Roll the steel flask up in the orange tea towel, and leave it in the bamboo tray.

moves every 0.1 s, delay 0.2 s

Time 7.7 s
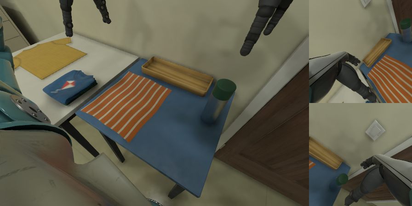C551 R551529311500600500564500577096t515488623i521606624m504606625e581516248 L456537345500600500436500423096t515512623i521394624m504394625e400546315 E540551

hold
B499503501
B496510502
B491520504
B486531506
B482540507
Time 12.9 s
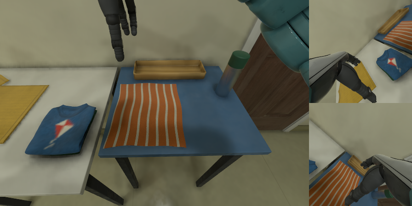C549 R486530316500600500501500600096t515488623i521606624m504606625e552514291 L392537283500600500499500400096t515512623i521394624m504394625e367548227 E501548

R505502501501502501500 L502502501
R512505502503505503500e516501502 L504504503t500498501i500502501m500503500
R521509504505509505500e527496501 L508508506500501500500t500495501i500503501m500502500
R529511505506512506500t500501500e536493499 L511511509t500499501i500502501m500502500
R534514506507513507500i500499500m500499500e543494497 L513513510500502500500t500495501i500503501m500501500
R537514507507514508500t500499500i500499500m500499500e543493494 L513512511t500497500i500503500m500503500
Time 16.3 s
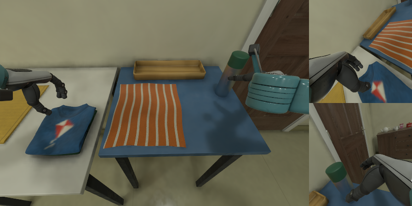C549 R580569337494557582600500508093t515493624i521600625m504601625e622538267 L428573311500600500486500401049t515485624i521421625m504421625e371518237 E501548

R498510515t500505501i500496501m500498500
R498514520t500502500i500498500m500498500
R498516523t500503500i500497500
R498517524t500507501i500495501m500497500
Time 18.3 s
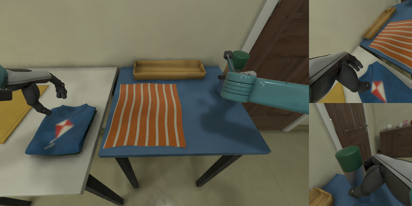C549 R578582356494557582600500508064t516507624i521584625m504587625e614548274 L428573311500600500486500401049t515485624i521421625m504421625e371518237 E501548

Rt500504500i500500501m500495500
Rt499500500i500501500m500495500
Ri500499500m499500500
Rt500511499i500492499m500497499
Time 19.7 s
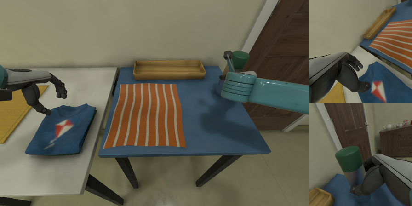C549 R578582356494557582600500508052t515513624i521580625m504580625e614548275 L428573311500600500486500401049t515485624i521421625m504421625e371518237 E501548

R495474488496496495500
R489478488494494493500
R483487491492492491500
R475497495490490490500e488490512
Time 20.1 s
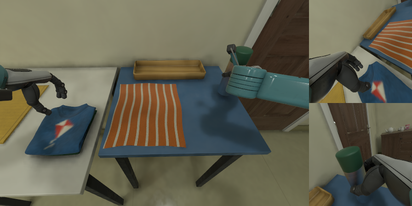C549 R577575352493561579599496512052t514513624i521580625m503580625e616544273 L428573311500600500486500401049t515485624i521421625m504421625e371518237 E501548

R471502496489489489500e484490515
R470504497489489488500e482492516
R470504497489489488500e480494516
R470505497489489488500e479494515
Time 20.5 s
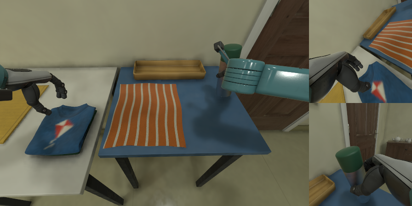C549 R568573348493572569595484527052t514513624i521579625m503580625e612540277 L428573311500600500486500401049t515485624i521421625m504421625e371518237 E501548

R470505496489489489500e477494515
R469505496489489489500e476493515
R469505497488489488500
R469504497489489488500
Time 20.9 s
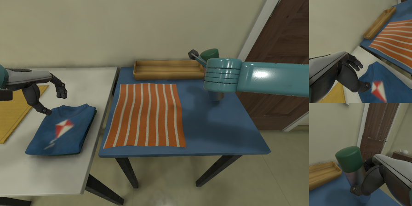C549 R555576347496583555586474545052t514513624i521579625m503580625e603538284 L428573311500600500486500401049t515485624i521421625m504421625e371518237 E501548

R469505497489489489500
R469505497489489489500
R469505497489489488500e471491510
R469505496489488488500e468483509
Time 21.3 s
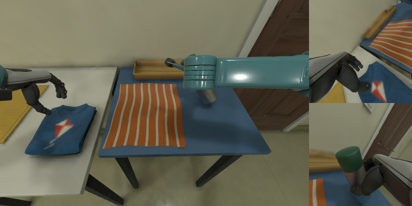C549 R542578345504591541572469562052t514513624i521579625m503580625e592535290 L428573311500600500486500401049t515485624i521421625m504421625e371518237 E501548

R469505496489488489500e468482507
R469505497489489489500e467490506
R468505497489489489500e467495505
R468506496489489488500
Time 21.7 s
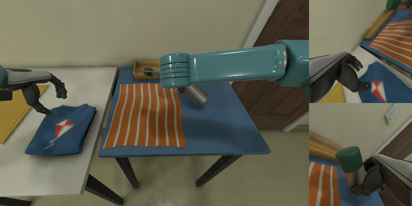C549 R530581343515595527555469578052t514513624i521579625m503579625e579530293 L428573311500600500486500401049t515485624i521421625m504421625e371518237 E501548

R468506496489489488500
R469506496489489489500
R469506496489489489500
R468506497489489489500e466514499
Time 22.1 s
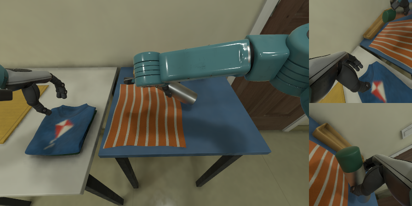C549 R517584341529595515537475590052t515513624i521579625m503579625e564529295 L428573311500600500486500401049t515485624i521421625m504421625e371518237 E501548

R468506497489489489500e466521498
R470507496490489489500e465520496
R473508496491489489500e468516493
R479512497492491491500e473514493
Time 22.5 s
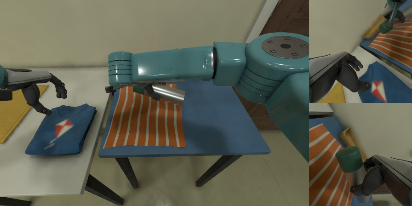C549 R504586339542590505519486597052t515513624i521579625m504579625e549534295 L428573311500600500486500401049t515485624i521421625m504421625e371518237 E501548

R486516498494493493500e481515494
R493520499496495495500e489518496
R498519500497497497500
R500515500498498498500
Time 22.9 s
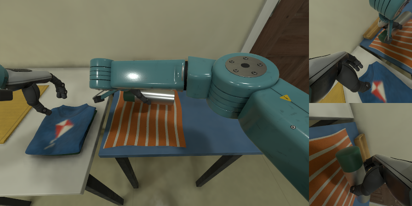C549 R496591338554584500504497600052t515513624i521579625m504579625e538541292 L428573311500600500486500401049t515485624i521421625m504421625e371518237 E501548

R500510500
R500505500499499500500e499507500
hold
hold
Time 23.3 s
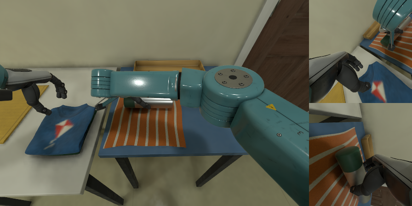C549 R495597338558582500501500600052t515513624i521579625m503579625e536545291 L428573311500600500486500401049t515485624i521421625m504421625e371518237 E501548

hold
R500500500t505531493
hold
R500501500500500500500
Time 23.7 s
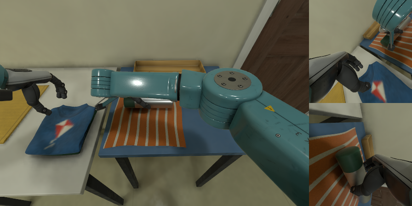C549 R495598338558582499501500600052t514513624i521579625m503579625e536547291 L428573311500600500486500401049t515485624i521421625m504421625e371518237 E501548

hold
R500500500
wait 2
R500500500
Rt502530494i499480496m501490498
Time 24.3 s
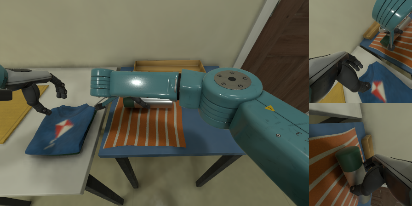C549 R495597338558582499501500600052t516513624i521579625m503579625e536546291 L428573311500600500486500401049t515485624i521421625m504421625e371518237 E501548

Rt501515498i500490499m501495499
Rt499500500i501500500m499500500
Rt500499500i500501500m500501500
Rt500499500i500502500m500502500
Rt500499500i499502500m500502500
Rt500497500i500503500m500503500
Rt500492500i500508500m500508500
Rt500489500i500511500m500512500
Rt500492500m501509500
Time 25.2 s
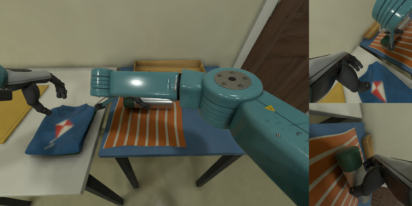C549 R495597338558582499501500600060t516508624i521583625m503583625e536546291 L428573311500600500486500401049t515485624i521421625m504421625e371518237 E501548

Rt499497500i500504500
hold
hold
R501498500500500501500
R501494499500500503500i500501500m500501500
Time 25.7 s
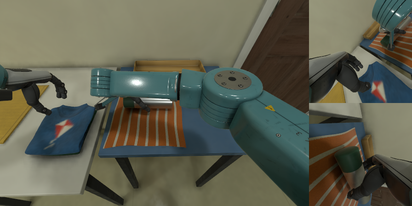C549 R495597338558582499501500600079t515500625i521593626m504593625e536546291 L428573311500600500486500401049t515485624i521421625m504421625e371518237 E501548

R502484497500500506500 L504502500
R503473495500500508500m500499500 L510504499t500501500i500499500m500499500
R507471491500500511500t500502500i500499500 L520509498
R513476485500499513500t500507501i500496501m500497500e538484509 L531514497
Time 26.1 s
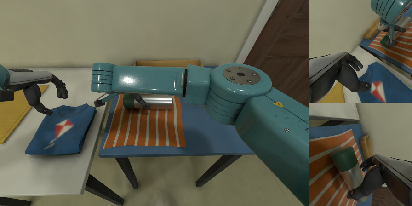C549 R495593337552585500500500600079t515500625i521594626m504594625e539545292 L429573311500600500486500401049t515485624i521421625m504421625e371517237 E501548

R521489477499497515500t500504500i500496500m500497500e550481508 L539518496t500502500i500499500m500499500
R529501469499496516500t500503500i500499500m500499500e560489504 L543520494500501500500t500501500
R534509464498496516500t501509500i500495500m500496500e565504499 L544520494t500502500i500498500m500499500
R536513462498496516500t500501500i500498500m500495500e565514493 L544520494t500501500i500499500
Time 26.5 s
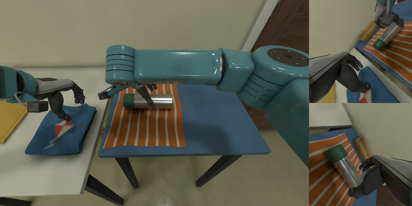C549 R501585329535594501497500600071t515505625i521590626m504591625e555538295 L442579310499600500486500401051t515487624i521420625m504420625e378508248 E501548

R535514463498496516500t500502500i500498500e563518487 L542521495t500502500i500498500m500499500
R533514465498496516500t500501499i500498499m500495500e561518481 L539521495i500499500m500499500e532511542
R526516469498496513500t500501499m500496500 L531521493t500501500e521522535
R518520475498497509500t500503500i500497500 L521522492e512528527
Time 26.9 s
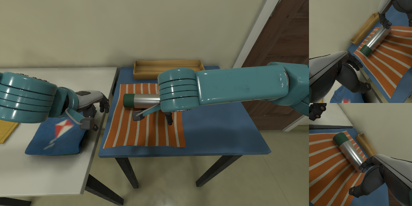C549 R515590314511599502491499600064t515508625i521588626m504586625e582542293 L460588308499600500485500401054t515488624i521418625m504419625e393503267 E501548

R510522482i500498500 L511522491e506526519
R504522487499500502500t500509499i500494500m500497499 L504522491
R500520491t500501500i500499500m500499500 L500519493
R500514494t500507500i500495500m500497500 L499513495
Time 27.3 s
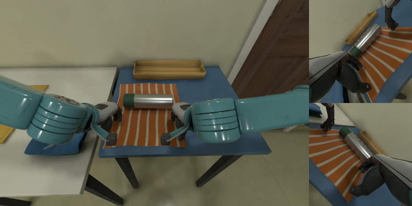C549 R521598304500600500487500599058t515511625i521585625m504583625e597549286 L468597304500600500485500401055t515488624i521418625m504418625e400512279 E501548

R500508496t500496500i500501500m500501500 L499507496
hold
Rt500495500i500501500 L500501500
Rt500495500m499501501
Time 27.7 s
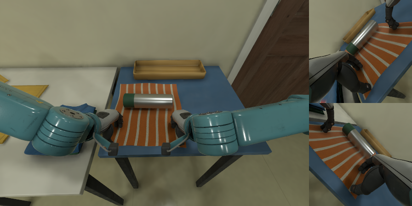C549 R521602302499600500487499599052t515515624i521582625m504581625e598553285 L468602302500600500485500401055t515488624i521418625m504418625e401517282 E501548

Ri500501500m499502501
Rt500495500
L500502501
Rt500502500i500497500m500498500 L500503500t500496500i500503500m500503500
Rt500505500i500495500m500496500 L500504500t500495500i500505500m500505500
R501504500 Li500505500
Rt500505500i500495500m500496500 Lt501495500i500505500m500504500
Rt500506500m500499500 Lt501495500
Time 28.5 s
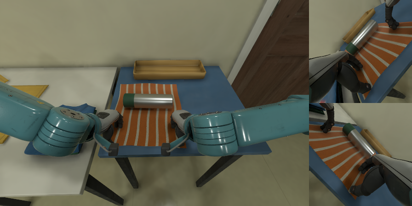C549 R521602302499600500487499599052t515513624i521581625m504580625e598553286 L468602302500600500485500401053t514488624i521420625m504420625e401517282 E501548

Rt501518497i500488498m500495499 Lt501499500i500501500m500499500
Rt502528493i500481496m500491498 L499503500t501488499i500508499m500503500
Ri500482496m500491498 Lt502477496i499515498m500507499
Rt501516495i499486497m500491499 Lt503470493i499519496m500510498
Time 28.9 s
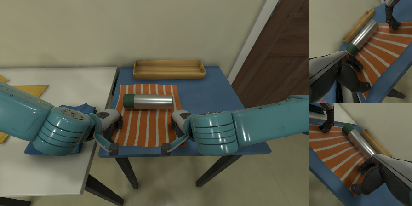C549 R521602302499600500487500599041t515521624i521576625m504576625e598553285 L468602302500600500485500401047t514486624i521423625m504424625e401517282 E501548

Rt501510498i499490498m500493500 Lt503474493i499517496m500511498
R500502500t500505499m500494500 Lt502483494i500514496m500510498
Rt500502501i500496500m500496501 L500502499t500494498i500507498m500508499
R500503500t500498502i500498500m500498501 L500503500t499500501i500504500m500504500
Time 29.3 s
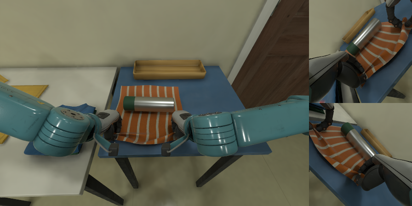C549 R521602302499600500487500599003t517544618i520558622m504565622e598553285 L468602302500600500485500401005t517458619i520441622m504433623e401518282 E501548

Rt499495503i501500501m500500501 L500503500t499504503i500502501m500501502
Rt499494503m500500502 L500504500t499506503i500500501
Rt499494503i500503502 Lt499505503i500499502
Rt500497501i500501501m500500501 Lt499502501i500500501m500500501
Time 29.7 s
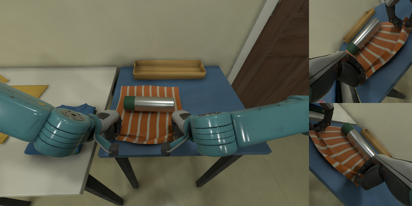C549 R521602302499600501487499599003t516542620i520557623m504561623e598553285 L468602302500600501485501401001t517458620i521443623m504440623e401518282 E501548

Rt500504499i500497500m500498500 L500504499t500498500i500502500m500502501
Rt501510497i500493498m500495499 Lt500494498i500505499m500504500
R501503499t502518492i499488495m500493498 L499504499t501485494i500511496m500506498
R501503499t502519492i499487495m500493498 Lt502481492i500513495m500507498
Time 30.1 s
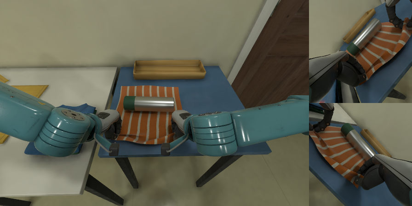C549 R521602302499600501487499599004t516540622i521557623m504561624e598553285 L468602302500600501485501401001t516460621i520445623m504442624e401518282 E501548

Rt502519491m500494498 Lt502480491i499513494m501507497
L500504499t502480491i499514494
Rt503520491i500485494m501494498 L500504499t502480491i498515494m500504499
hold
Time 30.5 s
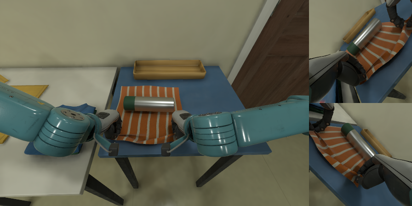C549 R521602302499600500487499599000t516543621i520556623m504556623e598553285 L468602302500600501485501401000t517458622i521445623m504448622e401518282 E501548

Lt502479491i498516494m500504499
Rt502520491i498484494m500494498 Lt503478490i500517493
hold
Rt503521490m500494497 Lt504477489m500505498
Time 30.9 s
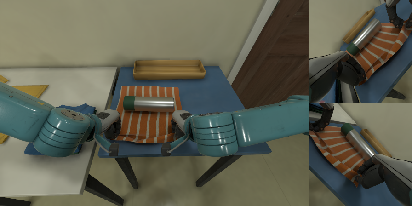C549 R521602302499600500487499599000t516543621i522556624m505555623e598553285 L468602302500600501485501401000t515458622i519446624m504449622e401518282 E501548

Ri499483493m500493497
hold
Rt503522490
hold
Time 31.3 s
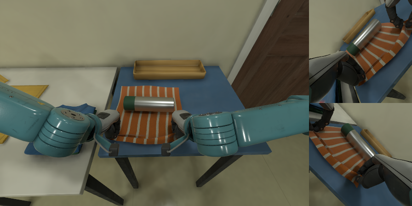C549 R521602302499600501487499599000t515543622i522555624m504554623e598553285 L468602302500600501485501401000t514459622i517446624m504450622e401518282 E501548

Rt502523489m501494497
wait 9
Li503517492
hold
Li503517493
hold
hold
Lt505476489
R499501502 L500501501i502517492
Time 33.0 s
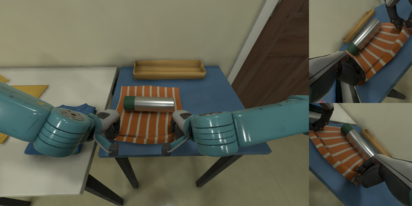C549 R521602302499600501487499599000t517544622i525554624m505553623e598553285 L468602302500600501485501401000t514459622i517446624m504450623e401518282 E501548

R499494504499500499500 L500494503m501505498
R498483510 L502483509499500500500i500518492
R497470517500500499500m500493497 L503470516t502477489e491488490
R497464524 L502463523e491486487
R498464530 L501463530t502477489m500506497e495484489
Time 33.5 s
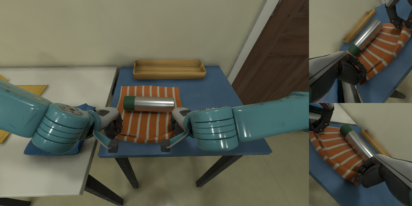C549 R521599304500600500487500599000t517544622i525554624m505553623e597551286 L469599303500600500485500401000t517457622i525447624m504450623e401515280 E501548

R500469535 L502468537
R501475540 L501475542
R500486543 L500486544
R501498545e493496504 L501498546t502477489e508510512
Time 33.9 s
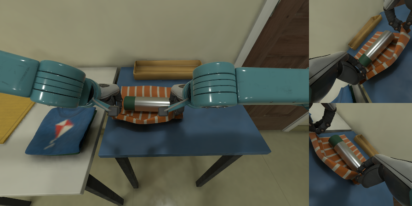C549 R520585316501600500487501599000t516544622i525554624m505553624e596542287 L469585316500600499485499401000t517457622i524447625m504450623e399509277 E501548

R501508545 L501509545e509521517
R501515543e496502502 L500516543i495518492e511522517
R501519535e490510504 L500519535
R501520525 L500522525t502476488m501507497
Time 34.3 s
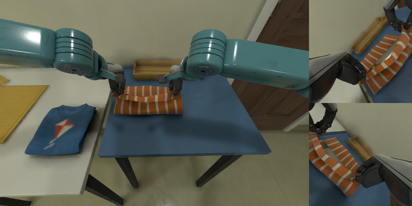C549 R520582334501600499487501599000t516544622i525554624m505553624e593540289 L469582335500600499485499401000t516457622i524447625m503450623e402512281 E501548

R500519515 L500520514
R500515505 L500515505
R500510501t502519491i495486494m500495498 L501509501t502479490i495514493m501505498
R500504502t500505498i496496498m500503500 L500505501500500500500t500494497i496504497m501495500e500507502
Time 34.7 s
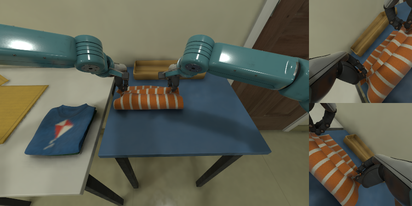C549 R520590346501600499487501599000t516544622i525554624m505553624e590544290 L469590346500600499485499401000t517457623i525448625m503450623e407518285 E501548

R500499503500500500500t499494501i497503500m500506501 L499499502t499504500i497497499m501493501e498504500
R501494502t500483502i499513500m500513501 L498491502t499515502i499488500m501487501e497499498
R503485501t500487503i499507501m499506502 L496482501t500512503i499493501m500494502
R505477502t500487502i499510501m499508501 L493474501t500513502i499490501m500491501
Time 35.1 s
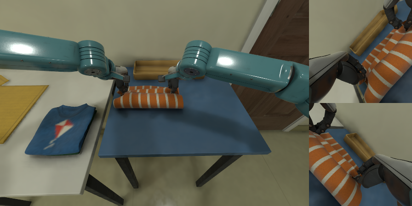C549 R520592347501600499487501599000t515543622i522555625m505556624e590545290 L469593347500600499485499401000t515456622i522446625m504446624e407520286 E501548

R502475499501500500500t500496500i499503500m500503500 L486471496t500505500i499496500m500496500
R497479493503499500500t500494500i500506500m500506500 L479476486t500508500i500492500m500492500
R489487484506499501500 L471484477t500502500i500498500m500498500
R481496476509499501500 L466490470t500506500i500494500m500494500
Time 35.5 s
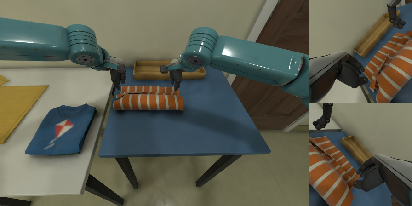C549 R521584347500600500487500599024t515528625i521566625m504566625e590542290 L466583347500600499485499401020t515471625i521436625m504436625e403516283 E501548

R475503471511499501500e495504502 L463493467t500503500i500497500m500497500
R473506468512499502500e490505504 L462495465t500507500i500493500m500493500
R473507468512499502500 L462495465t500503500i500497500m500497500
R473507468512499502500 L463495465t500506500i500494500m500494500
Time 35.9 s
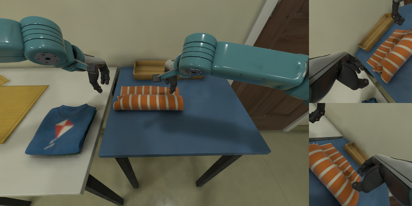C549 R514581339499599512486488598031t515524625i521570625m504570626e590542290 L453578335500600500485500401031t515476624i521430625m504430625e389514271 E501548

R473506468511499502500t500501500i500499500 L463495466t500503500i500497500m500497500
R474506469511499501500 L464495467t500505500i500495500m500495500
R479505475509499501500 L470496473
R485504482506499501500e481504503 L479498481t501503500
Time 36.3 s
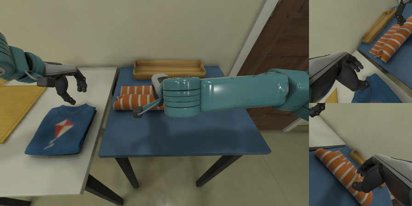C549 R503584326495595530485470594031t515524625i521570625m504570626e583546293 L437575320500600500485500401043t515482624i521424625m504424625e375520252 E501548

R492503490504500501500 L488499489
R497501496502500500500 L495500495
hold
hold
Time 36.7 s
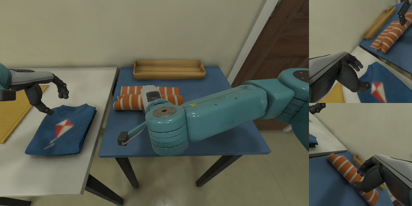C549 R496585318494592540485460590030t515525625i521569625m504570626e575548294 L428574312500600500485500401049t515485624i521421625m504421625e369528239 E501548

hold
Rt505502500i500505500
Rt529515497i501523500m500512503
Rt548535485i503547492m500542502
Rt546552468i505561478m500561492
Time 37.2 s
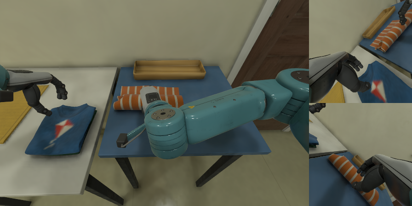C549 R496585318494592540484460590030t516525625i521570625m504570626e574548294 L427574311500600499485499401049t515485624i521421625m504421625e369529239 E501548

Rt520560457i504547475m501566474
Rt494550461i503527480m501543475
Rt487528479
Rt489511493i501506494m500507493
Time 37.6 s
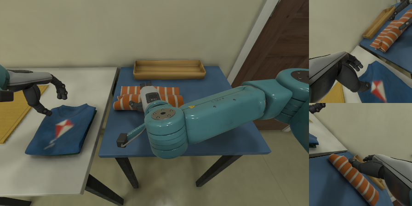C549 R496585318494592540485460590042t571575596i525632609m504631620e574548294 L427574311500600499485499401049t515485624i521421625m504421625e369528239 E501548

Rt494503499i500503497m500503497
R500503500
R500509500
R500517499
